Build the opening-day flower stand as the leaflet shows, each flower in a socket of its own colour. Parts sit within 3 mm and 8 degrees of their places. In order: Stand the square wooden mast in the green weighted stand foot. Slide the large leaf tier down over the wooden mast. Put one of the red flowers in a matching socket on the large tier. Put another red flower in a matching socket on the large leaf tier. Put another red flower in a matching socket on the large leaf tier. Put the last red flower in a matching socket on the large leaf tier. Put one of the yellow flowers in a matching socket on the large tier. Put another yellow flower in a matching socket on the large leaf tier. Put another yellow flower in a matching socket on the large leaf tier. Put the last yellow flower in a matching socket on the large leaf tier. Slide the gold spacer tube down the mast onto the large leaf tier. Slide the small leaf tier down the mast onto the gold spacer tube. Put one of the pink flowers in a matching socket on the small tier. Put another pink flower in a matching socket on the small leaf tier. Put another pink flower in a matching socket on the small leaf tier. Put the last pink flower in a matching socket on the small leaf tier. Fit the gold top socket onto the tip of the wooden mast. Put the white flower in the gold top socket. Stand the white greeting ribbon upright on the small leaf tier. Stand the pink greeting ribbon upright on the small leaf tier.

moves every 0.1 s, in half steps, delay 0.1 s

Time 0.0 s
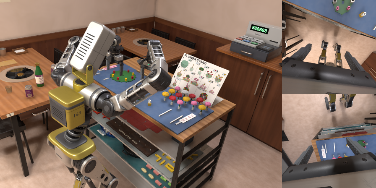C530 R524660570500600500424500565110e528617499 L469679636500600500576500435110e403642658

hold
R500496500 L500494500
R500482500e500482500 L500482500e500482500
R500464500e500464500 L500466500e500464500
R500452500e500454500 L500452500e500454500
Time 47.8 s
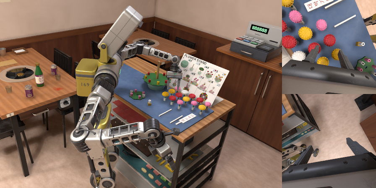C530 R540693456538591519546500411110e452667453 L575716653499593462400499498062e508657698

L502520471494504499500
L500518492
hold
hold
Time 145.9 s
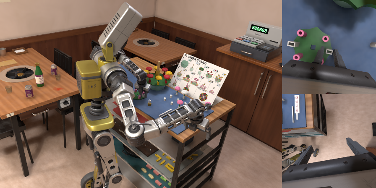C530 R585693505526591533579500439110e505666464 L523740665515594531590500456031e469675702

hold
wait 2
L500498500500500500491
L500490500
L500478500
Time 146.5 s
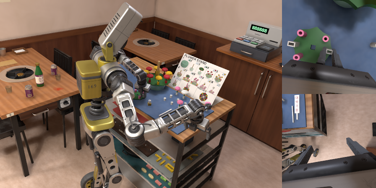C530 R585693505526591533579500439110e505666464 L523740665515594531590500456018e469675702

L500456500
L500436502500502500500
L503416503500504500500
L503402505500508502500e501454514
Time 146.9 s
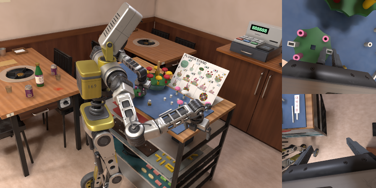C530 R585693505526591533579500439110e505666464 L523731665516594531589500455018e468671703

L506394509500514502500e499446515
L509396512500520500500e493446514
L510404518500528500500
L513414524500534500500
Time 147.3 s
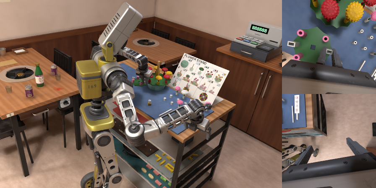C530 R585693505526591533579500439110e505666464 L525710667519594529584500446018e467661706

L514432526500536500500
L514450526500536500500
L516462525500536500500
L516468525502536502500
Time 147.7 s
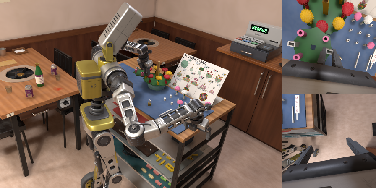C530 R585693505526591533579500439110e505666464 L527695672526594523568499427018e462654709

L516470525502536500500
L514472526500538500500
L512472526500538500500
L513470524500536500500
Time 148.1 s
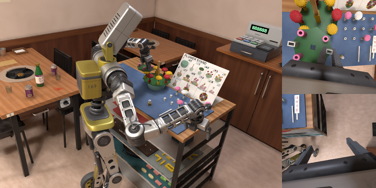C530 R585693505526591533579500439110e505666464 L530688677530594515546500411018e456652710

L513470524502536500500
L513470524502538500500
L512472526500538500500
L511472524500536500500
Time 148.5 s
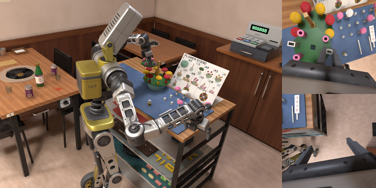C530 R585693505526591533579500439110e505666464 L533682682534594507519500402018e453650710

L513472524502536500500
L513470524502538500500
Re500500500 L511470524500538500500e504488499
L511472524500536500500e508486498
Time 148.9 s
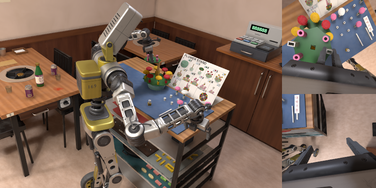C530 R585693505526591533579500439110e505666464 L536676688534594497492500400018e453649710

L511472524502536500500
L511472522502538500500
L511470524502538500500
L510472525500536500500
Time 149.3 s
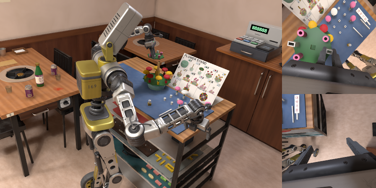C530 R585693505526591533579500439110e505666464 L538670693532594488465500406018e455647710

L510478525500536500500
L509488523502534500500
L509512521502530500500
L508536517502524500500
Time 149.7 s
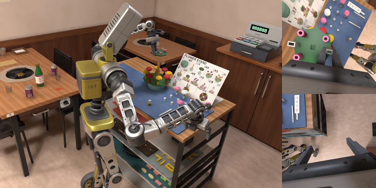C530 R585693505526591533579500439110e505666464 L540665698528594480442500419018e460645709

L505556511500516500500
L503564505500508500500
L500552502
L498532502
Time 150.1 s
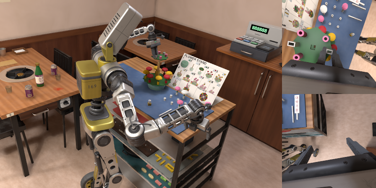C530 R585693505526591533579500439110e506666464 L542676700525594477432500427018e461650709

L498512500
L500504500
hold
hold
hold
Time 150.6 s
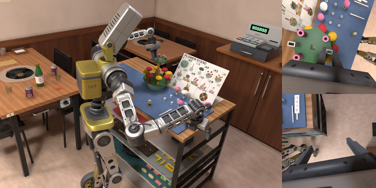C530 R585693505526591533579500439110e506666464 L542680701525594477432500427018e460651709

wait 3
L500502500500502498500
L500504498
L498506498
L498506498
L500506500500502500500
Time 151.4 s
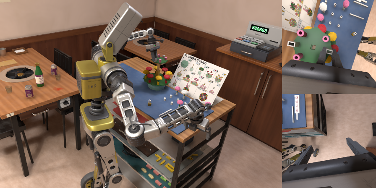C530 R585693505526591533579500439110e506666464 L542681700525594476431500428018e459652709

L500508500
L500512500
L500512500
L500512500
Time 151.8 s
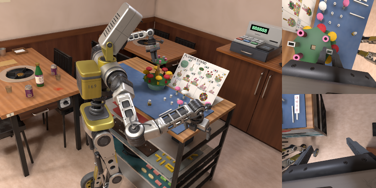C530 R585693505526591533579500439110e506666464 L541683700525594476430500428018e459652709

L500512500
hold
hold
hold
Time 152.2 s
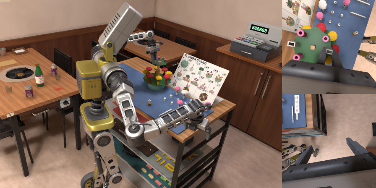C530 R585693505526591533579500439110e505666464 L542685700525594476430500428018e458653709

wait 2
L500506500
L500514500
L498526500e492502502
L498538500e492504502
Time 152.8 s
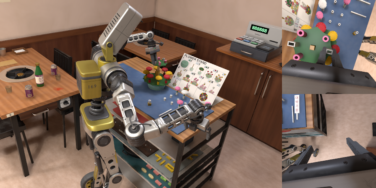C530 R585693505526591533579500439110e505666464 L541687700525594476430500428018e458654709

L500548500
L500554500
L500548500
L500536500
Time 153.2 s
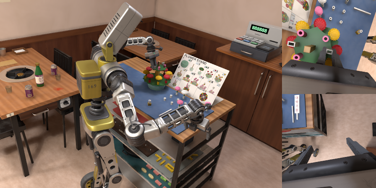C530 R585693505526591533579500439110e505666464 L541698700525594476430500428018e456656709

L500524500
L500514500500498500500
L500506500
hold
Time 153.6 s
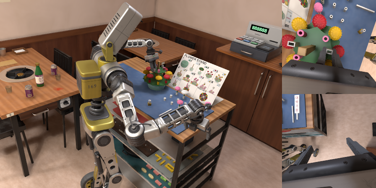C530 R585693505526591533579500439110e505666464 L541702700525594476431500428018e456658709

hold
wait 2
L500502500500500500510
L500502500500500500509
hold
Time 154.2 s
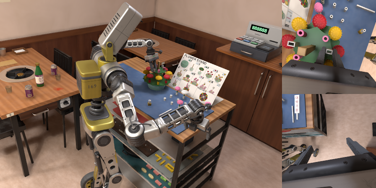C530 R585693505526591533579500439110e505666464 L541702700525594476431500428028e456658709

hold
L500494500
L500486500
L502472500
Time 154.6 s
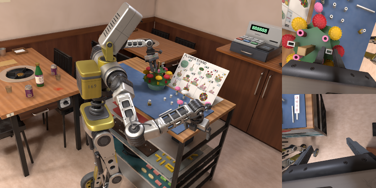C530 R585693505526591533579500439110e505666464 L541702700525594476431500428027e456658709

L503456497
L517452492498498498500
L539460483498496498500
L560468474497494497500
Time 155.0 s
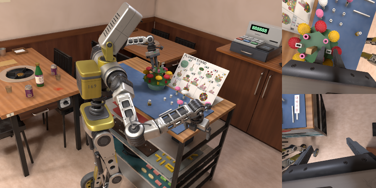C530 R584693505526591533579500439110e505666464 L544693699526593476432500427027e458656709

L573472467497492497500
L571480468497492497500
L558490475497492497500
L538502485e526496488
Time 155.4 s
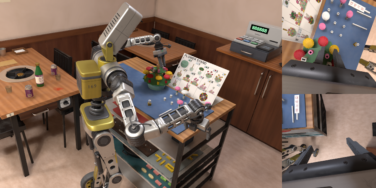C530 R585693505526591533579500439110e505666464 L558688693529592475436500423027e471655706

L519512494499498496500e507500496
L507512496
L502508500
L500502500
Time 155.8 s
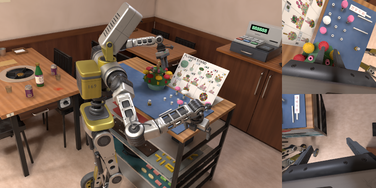C530 R585693505526591533579500439110e505666464 L562690691532592475437501422027e474655704

hold
hold
B500500498
B500500493
B500500485
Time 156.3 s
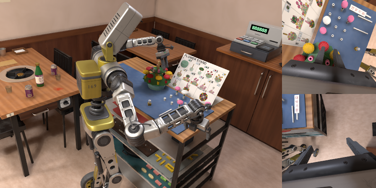C530 R584693504526591533579500438110e505666464 L562690691532592475437501423027e474655704

B500500476
R500500498 L502500498 B500500468
B500500461
R500500498 B500500454
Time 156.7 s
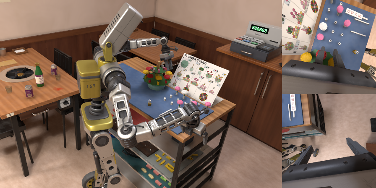C530 R578693494529591531574500432110e498666461 L571690682529591472431501428027e482655702

B500500447
B500500441
R498500498 L502500498 B500500435
B500500430
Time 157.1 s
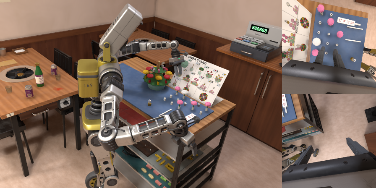C530 R562693475533591526562500421110e479666456 L586690661525592468420501440027e501655696

B500500425
B500500422
B500500419
B500500417
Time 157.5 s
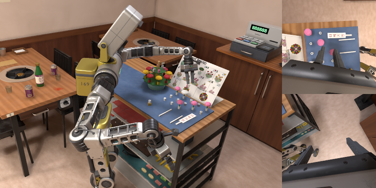C530 R532693451539591517540500408110e443667453 L602690625516592463407500462027e531655678

B500500416
B500500415
B500500415
B500500416
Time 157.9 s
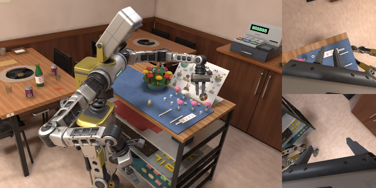C530 R501693437542591508519500402110e419667458 L608690591507592460401500483027e548655662

B500500419
B500500421
B500500424
B500500428
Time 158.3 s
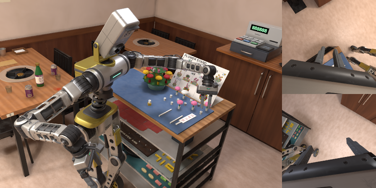C530 R465693429542591498495500400110e391667469 L606690554497592460400500507027e565655636

B500500433
B500500439
B500500445
R502500500 B500500452
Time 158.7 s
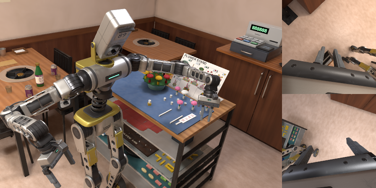C530 R436693430541591490476500403110e369667484 L598690525490592461404501527027e574655613

L500500502 B500500458
B500500466
B500500474
R502500500 B500500482
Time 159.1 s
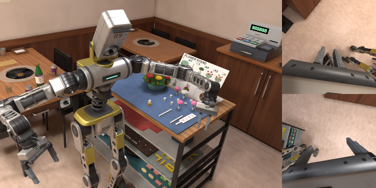C530 R419693432540591485464500407110e358666496 L590690508485592463407501538027e577655597

L502500502 B500500489
R502500500 B503500496
B513500500
B528500501
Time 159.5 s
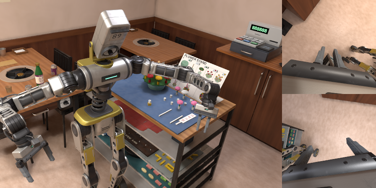C530 R415693433539591484462500408110e355666499 L589690504485592463408501540027e578655592

L503504497 B543500500
B553500499
B558500499
B558500499
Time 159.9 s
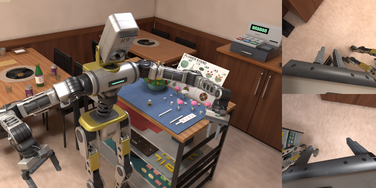C530 R427693418539591484462500408110e365666486 L601690490484592463408501540027e588655580

B553500499
B544500499
B531500500
B515500500
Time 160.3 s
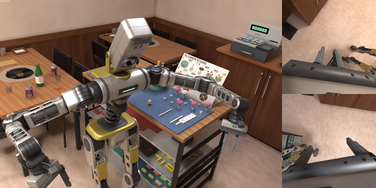C530 R440693401539591484462500408110e379666468 L614690472484592463409500540027e602655562

B503500503
B498500509
B498500518
B500500528
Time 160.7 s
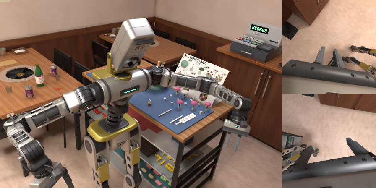C530 R443693399539591484463500407110e382666464 L616690474485592463408501539027e604655560

R504500499 B501500537
L500500502 B501500544
B500500551
R502500500 L500500502 B500500559
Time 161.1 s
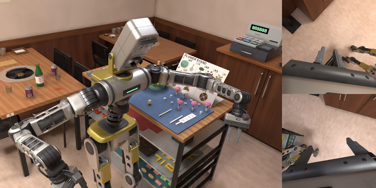C530 R464693396541591490476500403110e395666451 L625690493490592461403501526027e601655578

L500500502 B500500565
B500500570
B500500574
L500500502 B500500579
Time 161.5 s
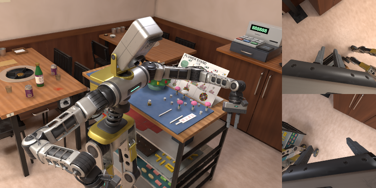C530 R491693395542591497494500400110e410666440 L632690519497592460400501508027e595655596

B500500581
B500500583
B500500584
B500500584
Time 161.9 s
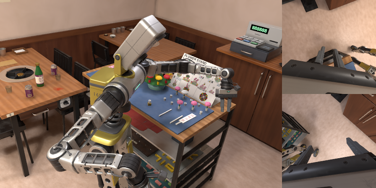C530 R528693403541591508518500402110e438666426 L635690557507591460401501484027e580655622

R500500502 B500500582
B500500579
R500500500 B500500577
B500500573
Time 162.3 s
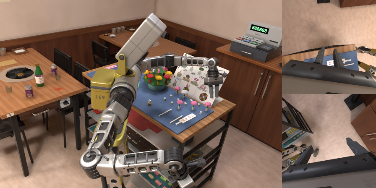C530 R561693419538591517541500409110e468666420 L628690594516591463408501461027e558655644

B500500568
B500500562
L500500498 B500500555
R498500498 B500500548
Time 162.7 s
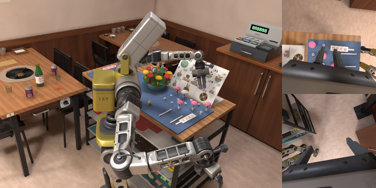C530 R586693439534591525560500420110e499666421 L614690625524591467418501442027e532655661

L502500498 B500500541
B500500533
R500500498 B500500524
B500500514
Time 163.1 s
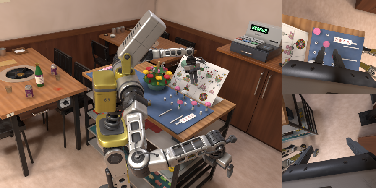C530 R596693450531591528567500426110e510666423 L606690637527591470424501435027e523655665

R499500496 L502500498 B500500506
R500500498
hold
hold
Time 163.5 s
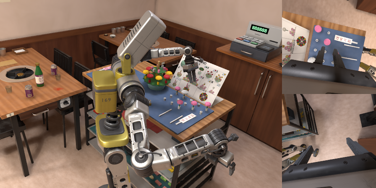C530 R598693451531591529568500427110e513666424 L605690639527592470425501433027e520655666

hold
L502492500500500500528
L503488497500498500500
L507504494500494500500
L510528492500488500500
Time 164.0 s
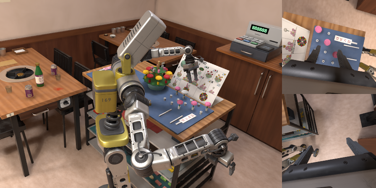C530 R598693451531591529568500427110e513666424 L605689639528591471426501433055e520654665

L517554486500484498500
L523574483498480498500
L527588482498476498500
L529592481500476498500
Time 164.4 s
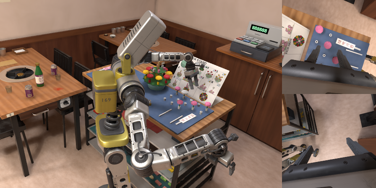C530 R598693451531591529568500427110e513666424 L610704635533591474437500422055e522661663

L523584483500480498500
L518568488500484498500
L509548494500490498500e505514493
L503530497
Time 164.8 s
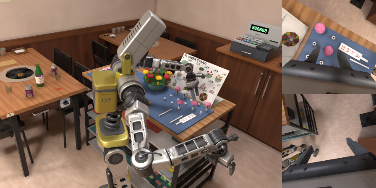C530 R598693451531591529568500427110e513666424 L614718633536591478447500415055e523667661

L500512500
L500504500
hold
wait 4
L498510500
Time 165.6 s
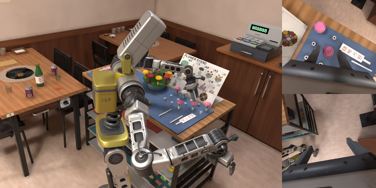C530 R598693451531591529568500427110e513666424 L614720632537590478447501415055e524667660

L496524501498500502500
L496540501
L500548500
L500542500
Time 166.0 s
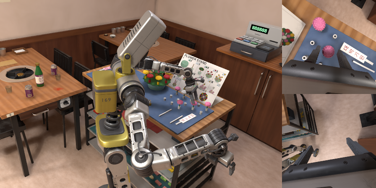C530 R598693451531591529568500427110e513666424 L613726632536591477447500415055e523669659

L500528500
hold
L500504500
L500500500
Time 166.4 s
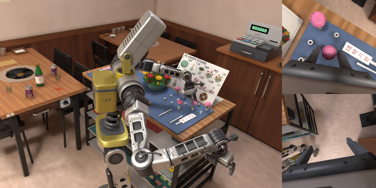C530 R598693451531591529568500427110e513666424 L613732632536591477447500415055e524672658

L500500500500500500479
hold
hold
hold
L500494500500500500490
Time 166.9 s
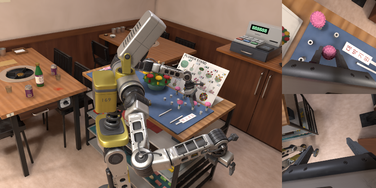C530 R598693451531591529568500427110e513666424 L613732632536591477447500415041e524672658

L500484500500500500490
L500470500500500500490
L498460500
L488454511
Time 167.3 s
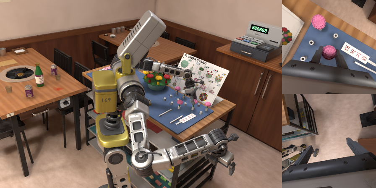C530 R598693451531591529568500427110e513666424 L613727632536591477447500415040e523671659

L472452531
L454452549500498500500
L438454563e435468549
L430454571e426470547
